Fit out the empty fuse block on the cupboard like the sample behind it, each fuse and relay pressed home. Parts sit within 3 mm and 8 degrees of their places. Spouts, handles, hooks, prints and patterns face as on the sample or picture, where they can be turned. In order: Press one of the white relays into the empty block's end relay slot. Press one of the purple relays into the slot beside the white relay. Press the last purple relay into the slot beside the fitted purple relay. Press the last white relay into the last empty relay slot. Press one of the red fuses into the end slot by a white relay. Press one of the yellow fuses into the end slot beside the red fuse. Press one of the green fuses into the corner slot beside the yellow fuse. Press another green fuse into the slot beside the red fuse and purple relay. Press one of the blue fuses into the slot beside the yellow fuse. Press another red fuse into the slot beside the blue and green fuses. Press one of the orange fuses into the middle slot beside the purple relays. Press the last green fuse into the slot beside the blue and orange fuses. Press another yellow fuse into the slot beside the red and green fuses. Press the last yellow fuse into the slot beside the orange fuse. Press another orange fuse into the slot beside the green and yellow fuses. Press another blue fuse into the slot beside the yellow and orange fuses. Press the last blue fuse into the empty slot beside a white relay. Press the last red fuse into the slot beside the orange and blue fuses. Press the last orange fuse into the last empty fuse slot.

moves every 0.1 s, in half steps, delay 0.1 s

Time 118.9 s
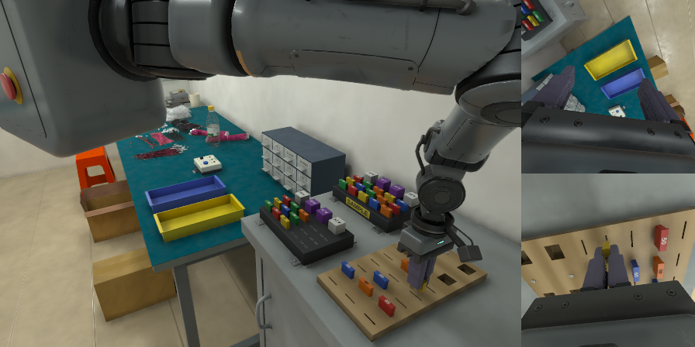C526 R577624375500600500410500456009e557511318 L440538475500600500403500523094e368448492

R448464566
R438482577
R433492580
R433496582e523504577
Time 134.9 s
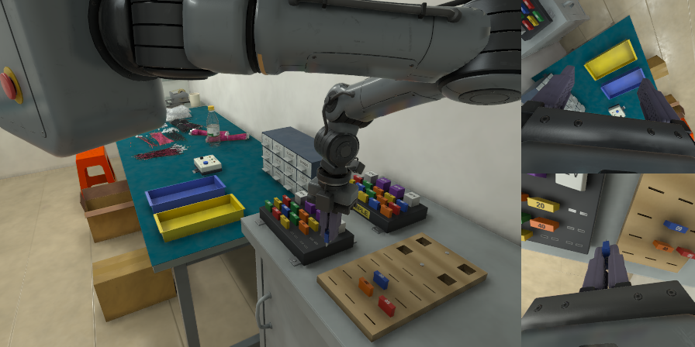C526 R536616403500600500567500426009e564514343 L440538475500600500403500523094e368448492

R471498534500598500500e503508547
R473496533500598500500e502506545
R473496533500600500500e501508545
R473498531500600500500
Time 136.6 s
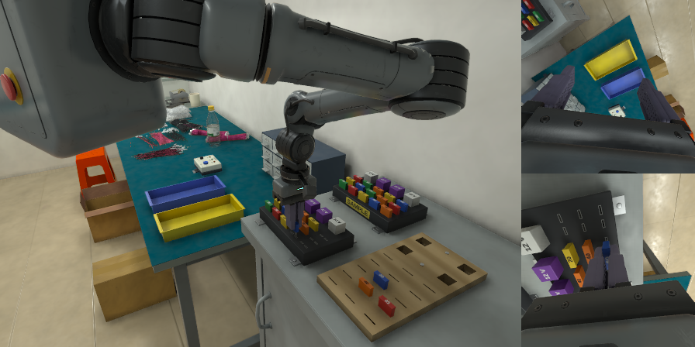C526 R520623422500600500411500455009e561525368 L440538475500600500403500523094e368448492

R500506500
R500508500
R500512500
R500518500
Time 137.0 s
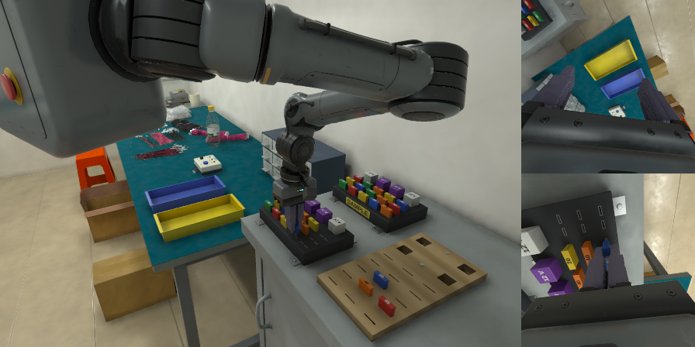C526 R520625422500600500411500455009e561526369 L440538475500600500403500523094e368448492

R500524500
R500526500
R500526500
R500526500
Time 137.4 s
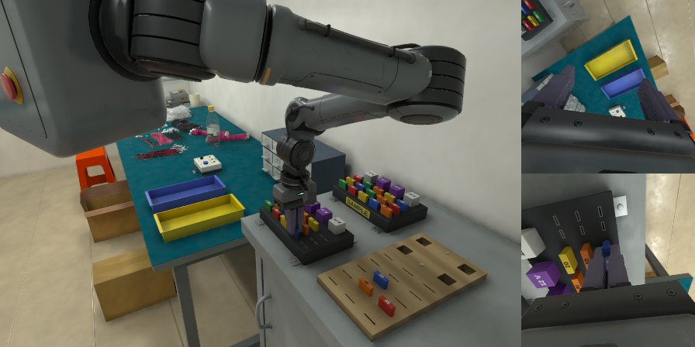C526 R520627422499600499411499455009e560528369 L440538475500600500403500523094e368448492

R500518500
R500510500
R500502500
R500500500
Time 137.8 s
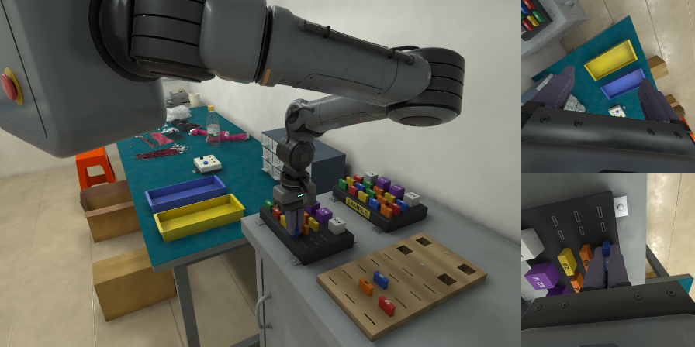C526 R520627422500600500411500455009e560528369 L440538475500600500403500523094e368449492

hold
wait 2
R500498500502500500510
R500498500502500500509
R500498500500500500500
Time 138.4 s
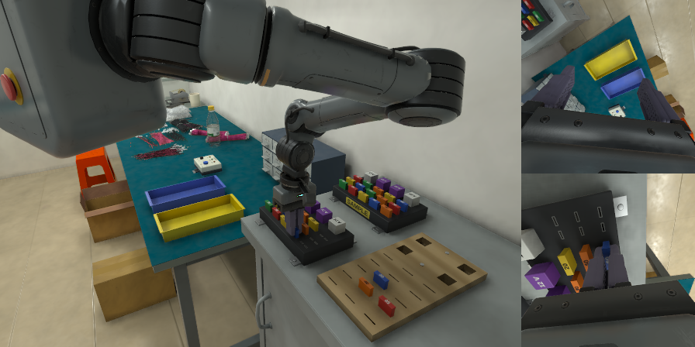C526 R520627422500600500410500455009e560528368 L440538475500600500403500523094e368448492

hold
R500500500
hold
R500494500
R500482500
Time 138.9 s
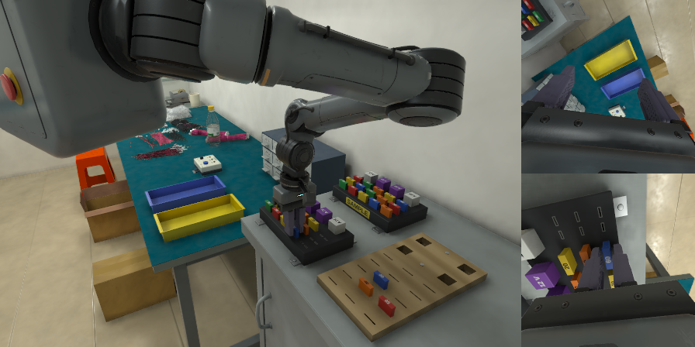C526 R520627422500600500410500455018e560528368 L440538475500600500403500523094e368448492

R507468494
R515458486
R534462469
R555476448e512470423
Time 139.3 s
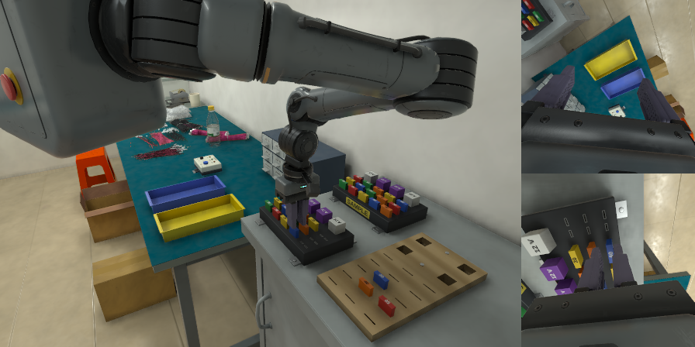C526 R524619418500600500411500455018e562523362 L440538475500600500403500523094e368448492

R570492432e508472405
R575500428e502472399
R579504426
R579506426
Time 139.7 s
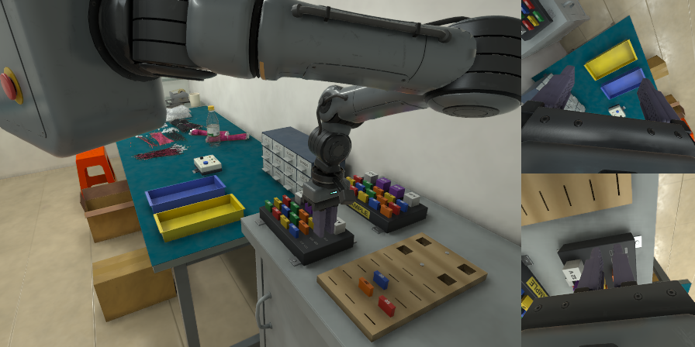C526 R540618403500600500411500455018e563517341 L440538475500600500403500523094e368448492

R577506428
R577506428
R570516434
R558532443
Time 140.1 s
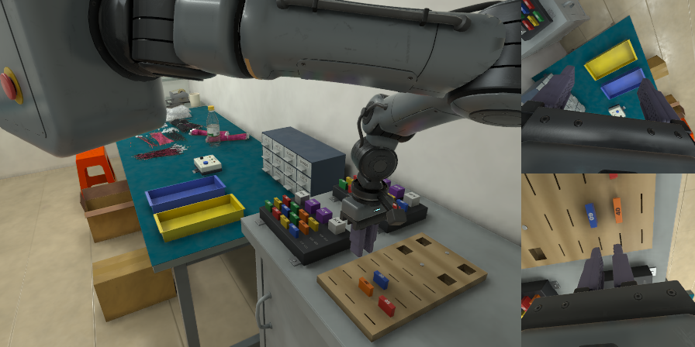C526 R557620387500600500411500455018e559514324 L440538475500600500403500523094e368448492

R540544462
R518550481
R503544497
R500530500
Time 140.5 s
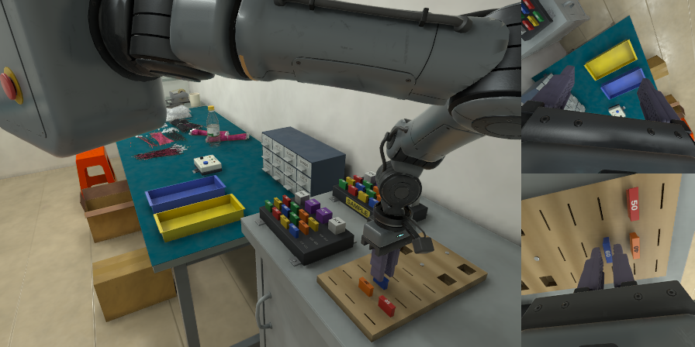C526 R562630382500600500411500455018e558516323 L440538475500600500403500523094e368448492

R500516500
R500506502
hold
hold
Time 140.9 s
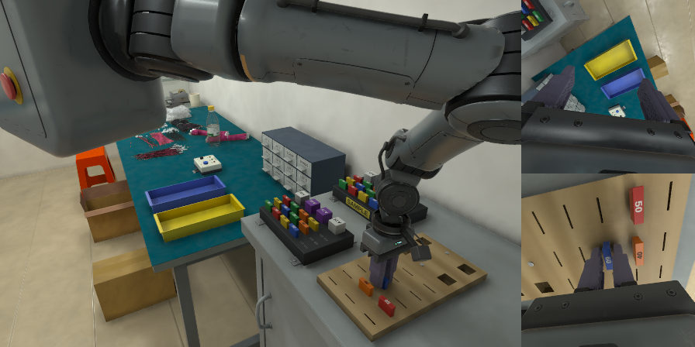C526 R562632382500600500411500455018e558517324 L440538475500600500403500523094e368448492

R500500500500500500482
hold
hold
hold
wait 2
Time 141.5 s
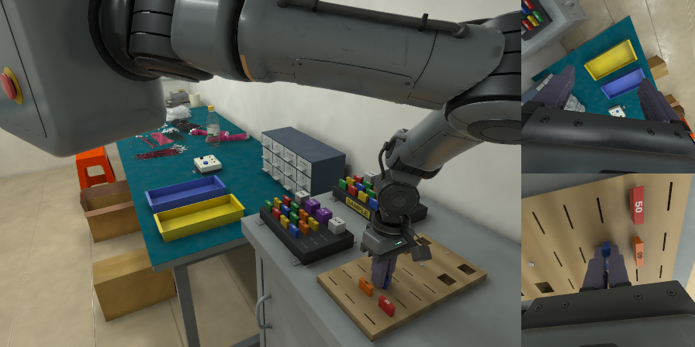C526 R563632382500600500411500455009e558517324 L440538475500600500403500523094e368448492

R500498500
R500488500
R500476500
R499466502500496500500
R497460505500490500500
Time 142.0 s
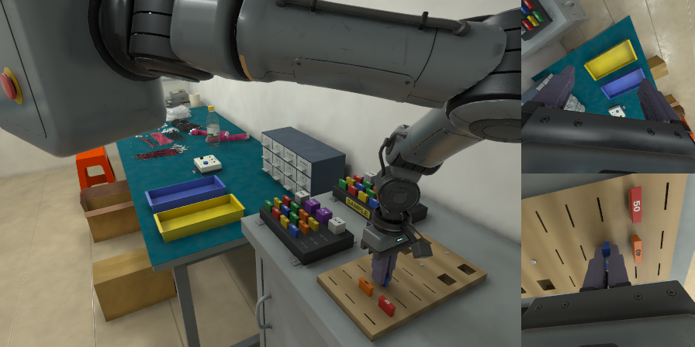C526 R562629382500600500411500455009e558515322 L440538475500600500403500523094e368448492

R494458510500476500500
R490462517500460500500
R483468525500442500500e508486515
R480474529500426500500e509490522
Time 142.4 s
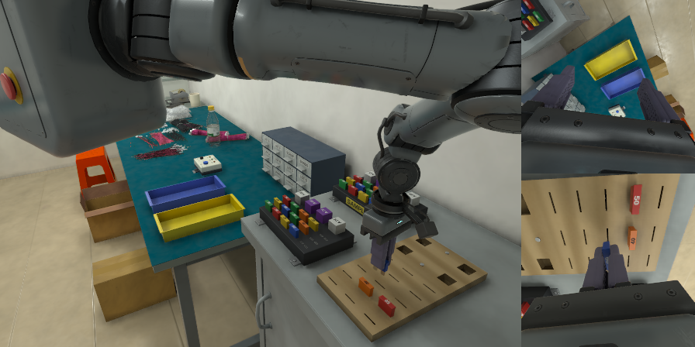C526 R560620385500600500424500435009e558513322 L440538475500600500403500523094e368448492

R479480534500414500500
R475488535498406500500
R476492539500402500500
R474496537500402500500
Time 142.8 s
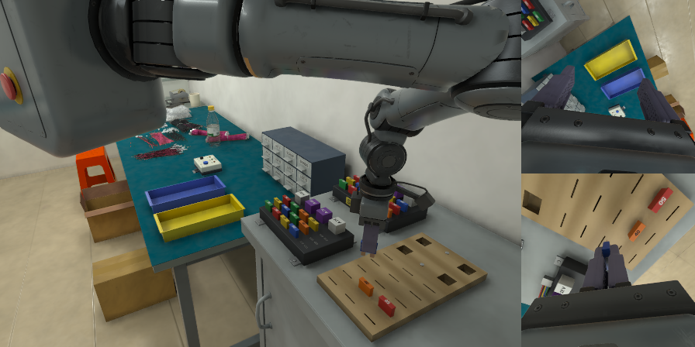C526 R556616392500600500481500402009e561513329 L440538475500600500403500523094e368448492

R474496537500402500500e512498540
R474496537500402500500e511496545
R476496537500402500500e510496541
R476498537500402500500
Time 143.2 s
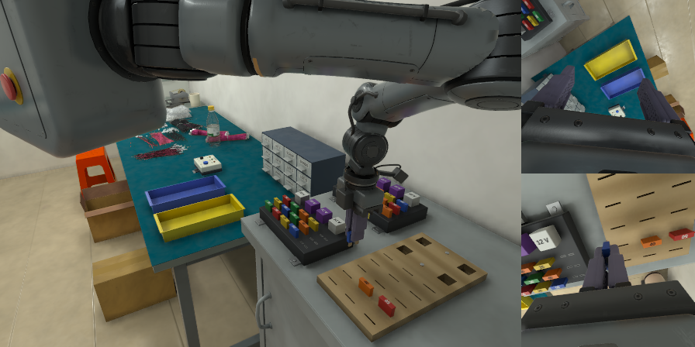C526 R550615400500600500554500416009e563513338 L440538475500600500403500523094e368448492

R476498539500402500500
R474498537500402502500
R474500537500404502500
R476502537500408500500e504494550
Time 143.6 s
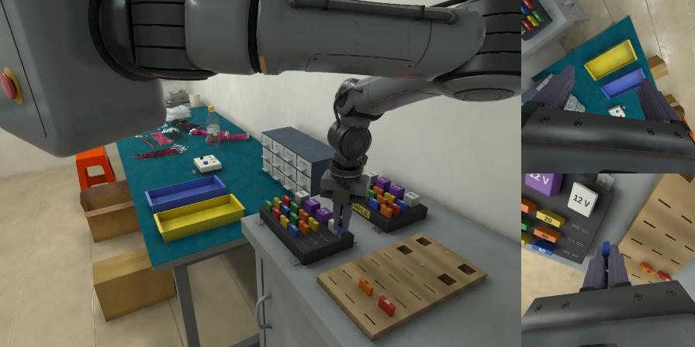C526 R544615409500600500597500475009e564513348 L440538475500600500403500523094e368448492

R478508536500418500500
R479516534502430500500
R483528525500448500500
R489534515500466500500
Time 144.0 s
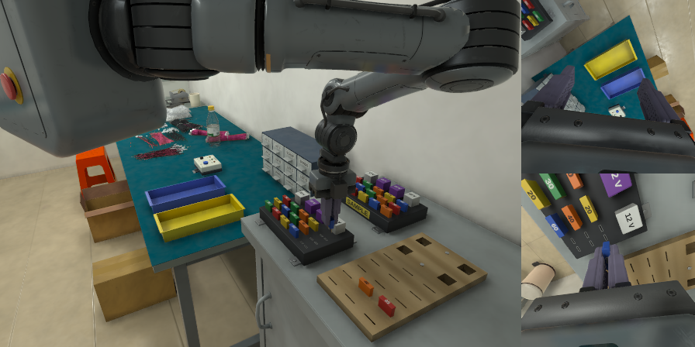C526 R539617416500600500594500533009e564514358 L440538475500600500403500523094e368448492

R494528508500482500500
R497518503500492500500
R500508500
R502502500
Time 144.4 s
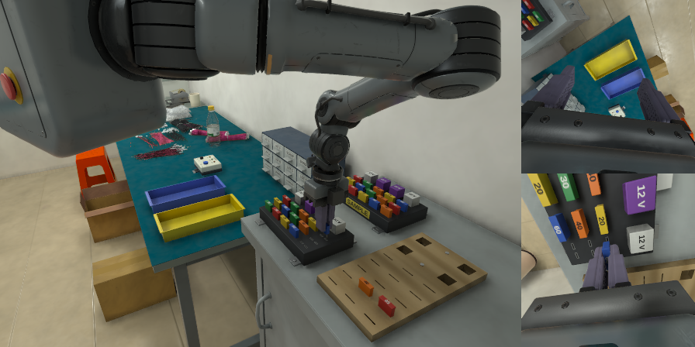C526 R538623418500600500589500545009e564516360 L440538475500600500403500523094e368448492

hold
hold
R500502500
R500504500
R500508500
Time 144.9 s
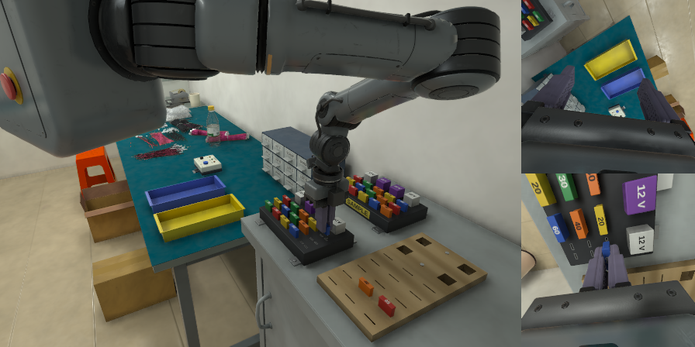C526 R538623418500600500590500545009e564516360 L440538475500600500403500523094e368448492

R500512500
R498518500
R500524500
R500526500
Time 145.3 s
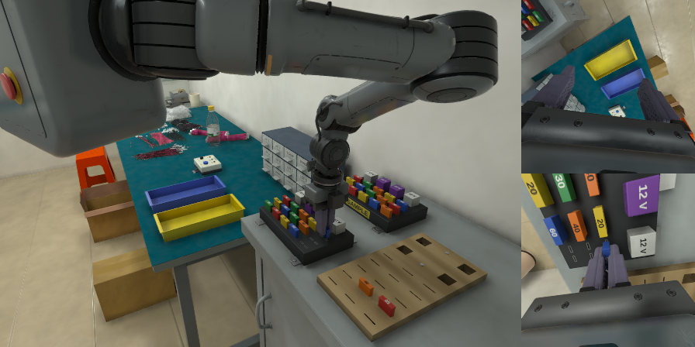C526 R538625418500600500590500545009e563517361 L440538475500600500403500523094e368448492

R500526498
R500526498
R500518498
R500508498
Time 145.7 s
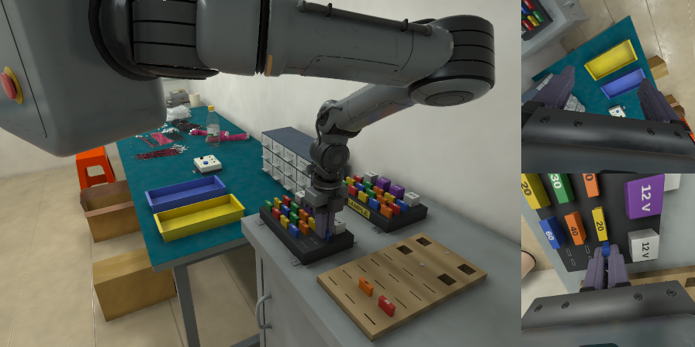C526 R538627418500600500589500545009e563518361 L440538475500600500403500523094e368448492

R500500498
hold
R500498500
hold
hold
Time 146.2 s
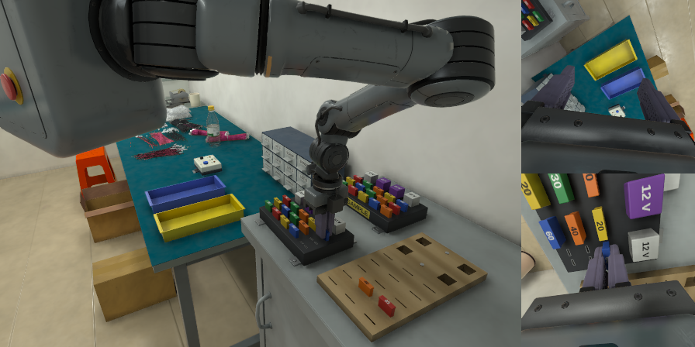C526 R538627418500600500590500544009e563518361 L440538475500600500403500523094e368448492

R500498500500500500510
R500498500500500500509
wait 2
L500500500
hold
R500494500
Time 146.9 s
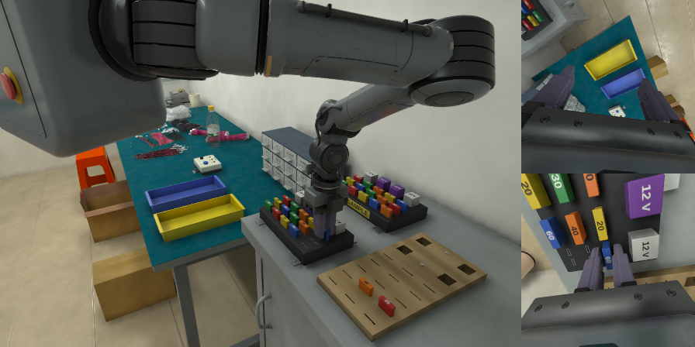C526 R538627418500600500590500545018e563518361 L440538475500600500403500523094e368448492

R500482500
R504468493
R509458479
R516462457
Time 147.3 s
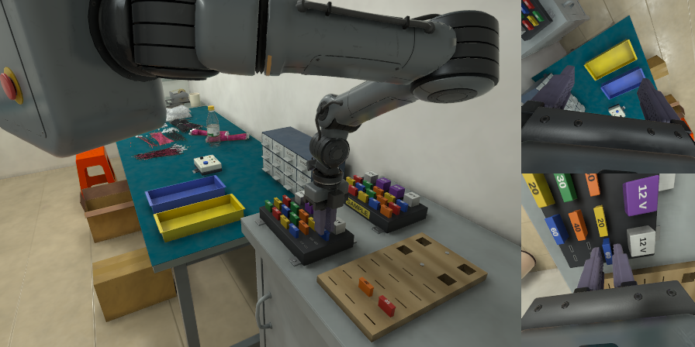C526 R539622417500600500590500545018e564515357 L440538475500600500403500523094e368448492

R526476430e502474421
R534492410
R538500402
R538504402
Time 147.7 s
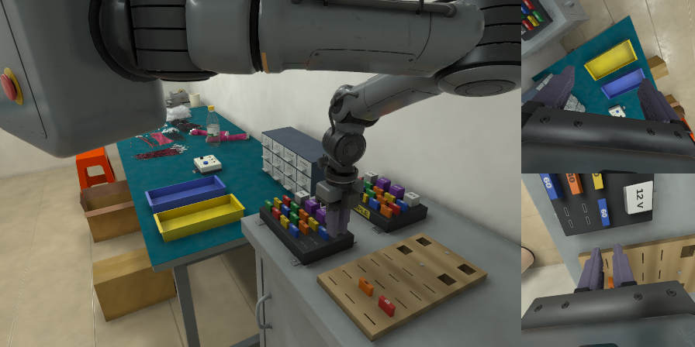C526 R545618401500600500590500545018e563511336 L440538475500600500403500523094e368448492

R538506402
R538508402
R540508400
R536516409
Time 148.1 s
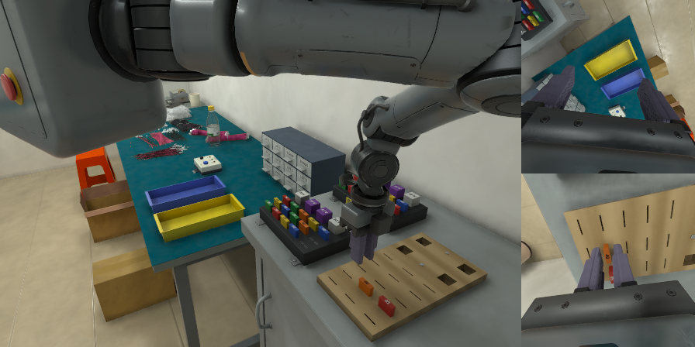C526 R554619379500600500590500545018e555510314 L440538475500600500403500523094e368448492

R528532427
R519544452
R509550477
R503544495
